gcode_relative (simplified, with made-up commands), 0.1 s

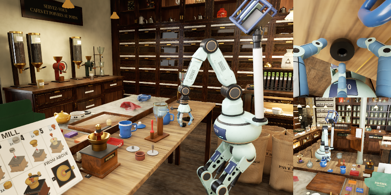R 309 -70 25, 1 0 -100, -71 -70 -1, 68, tips 0 -42 147, 36 21 147, -36 21 147. Base. Camera 991 1306 536, -27 -94 -20, -96 28 0

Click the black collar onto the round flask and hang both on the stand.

G91 G1 X-0.5 Y-0.2 Z0.2 A0.0 B0.0 C0.0 S67.8
